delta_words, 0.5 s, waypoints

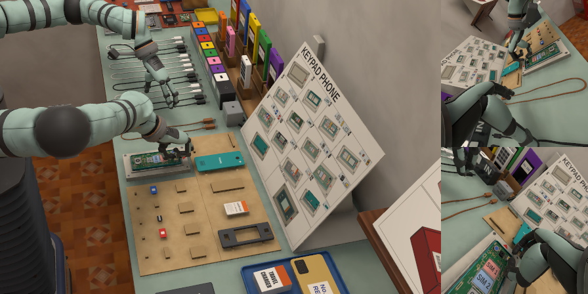R -77 894 947, 0 100 0, 97 0 25, 2, tips 15 28 90, 15 50 92, 5 37 62. L -137 852 1144, 0 100 0, -75 0 66, 81, tips 13 10 103, 18 -89 104, 3 -90 105. Base. Camera 922, 2 67 74, 100 -4 0

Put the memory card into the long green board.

R left 1 down 7 away 1 close 1t500500500i500500500m500500500 L right 0 tipaway 0 B500500500
